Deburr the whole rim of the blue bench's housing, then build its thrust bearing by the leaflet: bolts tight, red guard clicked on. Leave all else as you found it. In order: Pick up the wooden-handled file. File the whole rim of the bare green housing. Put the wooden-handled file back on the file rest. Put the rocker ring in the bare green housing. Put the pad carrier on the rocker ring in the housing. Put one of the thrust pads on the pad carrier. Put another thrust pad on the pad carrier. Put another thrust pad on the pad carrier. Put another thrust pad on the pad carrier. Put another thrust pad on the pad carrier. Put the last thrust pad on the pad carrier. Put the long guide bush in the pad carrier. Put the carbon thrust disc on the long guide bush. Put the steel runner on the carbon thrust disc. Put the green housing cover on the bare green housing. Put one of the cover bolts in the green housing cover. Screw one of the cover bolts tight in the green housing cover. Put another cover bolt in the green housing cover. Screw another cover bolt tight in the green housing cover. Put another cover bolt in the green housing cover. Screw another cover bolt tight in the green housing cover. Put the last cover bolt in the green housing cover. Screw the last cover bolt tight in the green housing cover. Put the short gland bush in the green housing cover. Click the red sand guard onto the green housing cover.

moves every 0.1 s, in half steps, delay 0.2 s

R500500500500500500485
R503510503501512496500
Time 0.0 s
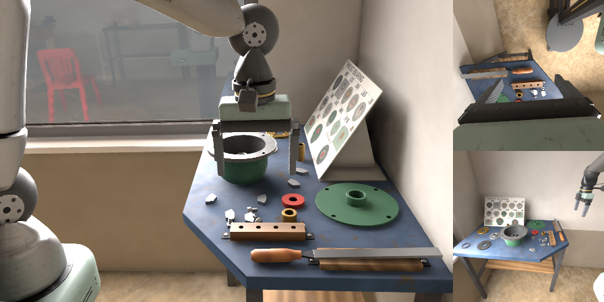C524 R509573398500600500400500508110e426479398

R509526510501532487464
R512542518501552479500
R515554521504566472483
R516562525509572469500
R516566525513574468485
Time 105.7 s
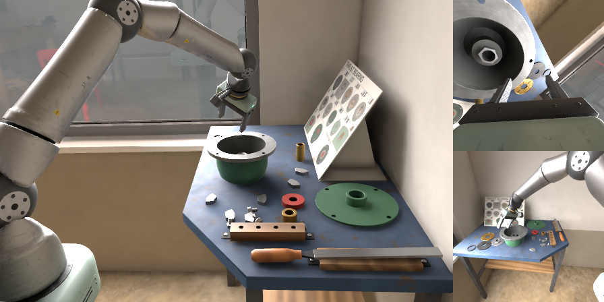C524 R498597534489586550420462547072e445512447

R486528604511486467500
R485538602509488469500
R482544599508488471500
R481552593506490474500
R478560588505492478500
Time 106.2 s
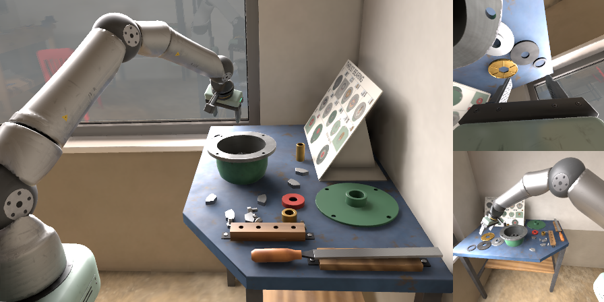C524 R494605563507581558406485532072e440527462

R475566576505494485500
R477568561503496487500
R483554541
R487540524
R494520510
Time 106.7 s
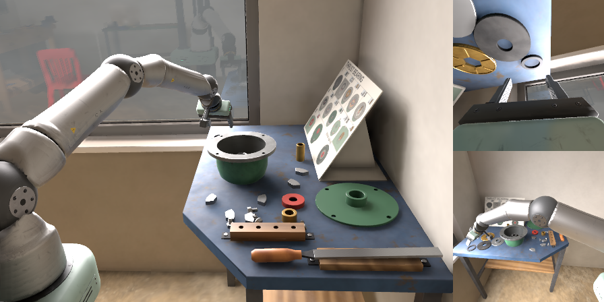C524 R487621584516577562403499525072e436550473

hold
hold
R502502500
hold
hold
hold
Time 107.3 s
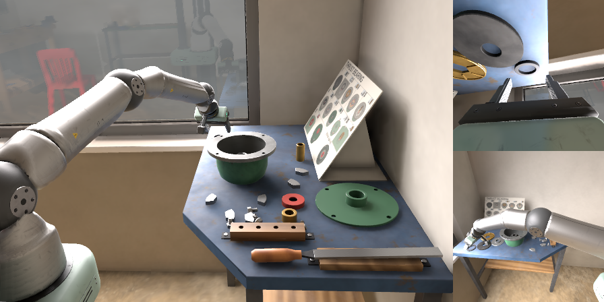C524 R486625586516577562403500525072e436553473

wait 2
R502516508501500498500
R505532513
R505534513
R504524509
R501514506
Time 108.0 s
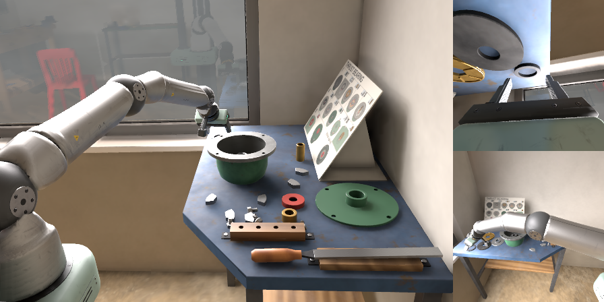C524 R487629588517576562403501525072e437560474

R500504502500498500500
hold
R500500500
hold
R500500500500500500460
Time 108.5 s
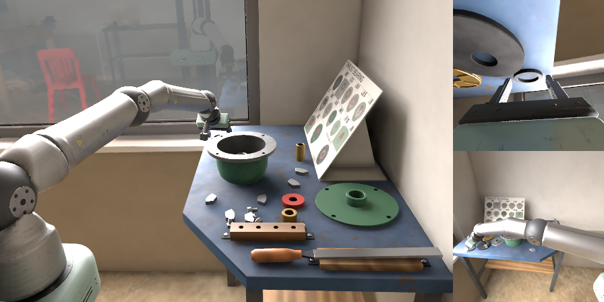C524 R487632589516576562403500524072e438564474

R500500500500500500460
R500500500500500500460
R500500500500500500490
R500500500500500500490
R500500500500500500490
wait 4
R501478498
R502452491500498500500
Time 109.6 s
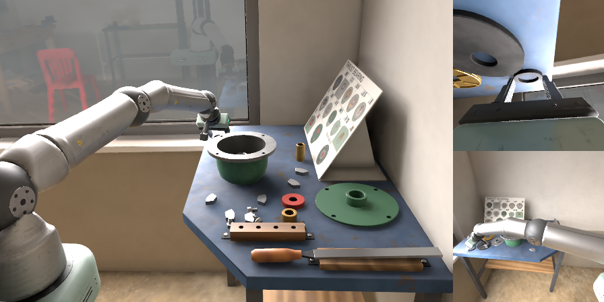C524 R487632589516576562403500525058e438564474

R507434470500494500500
R514432445498490500500e504388472
R518434428496486501500
R518440420496484501500
R520448411498482500500
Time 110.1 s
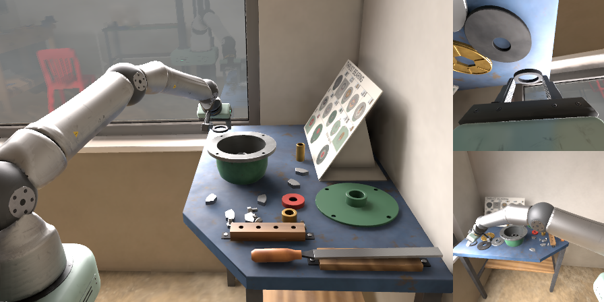C524 R489617580513577563402501519058e439540468

R520452409498480500500
R521456407498480500500
R523460404498480500500
R522466402499480502500
R524474402500480502500
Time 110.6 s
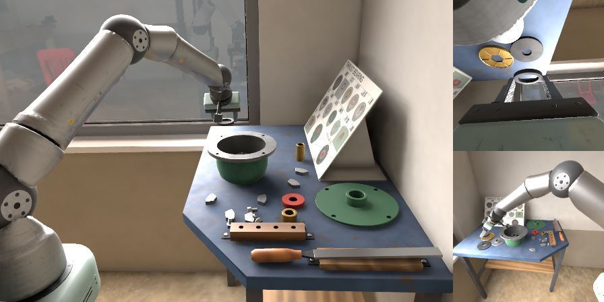C524 R495604556502578563400501502058e449516449

R525482399500478502500
R525488397500478502500
R524504400502480501500
R523522406502480501500e533492449
R519544426502484500500
